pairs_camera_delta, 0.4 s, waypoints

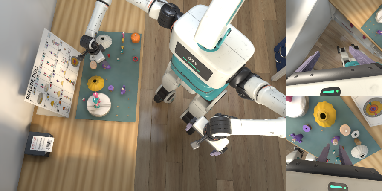R -228 -204 1486, 18 22 96, -50 -82 28, 38. L 237 185 1036, -2 33 94, -69 -69 23, 128. Base. Camera 1436, 2 -33 -94

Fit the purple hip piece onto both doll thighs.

R: position x=+0 y=-4 z=+8 rotation rx=+0.0 ry=-0.3 rz=-0.9 | L: position x=+0 y=+0 z=+0 | base forward=+0 left=+0 turn_left=+0.0
